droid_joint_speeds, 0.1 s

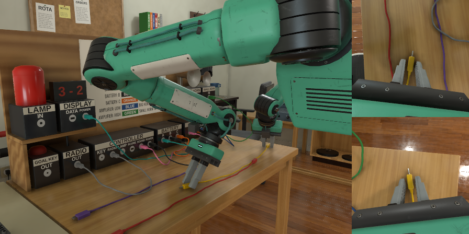R joints 82 63 -124 127 -137 88 -29, 404 -401 15, 14 -48 -86, -96 -29 0, 22. L joints 82 16 -120 117 -112 97 3, 397 123 15, 14 50 -85, 97 -26 0, 22. Torso joints 660. Base. Camera -100 724 359, 66 -72 -19, -74 -68 0

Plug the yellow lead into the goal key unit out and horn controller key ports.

[0.00, 0.00, 0.00, 0.00, -0.01, 0.01, 0.01, 1.00, 0.00, -0.01, 0.00, -0.01, 0.00, 0.00, -0.01, 1.00, 0.000, 0.000, 0.000, 0.00]
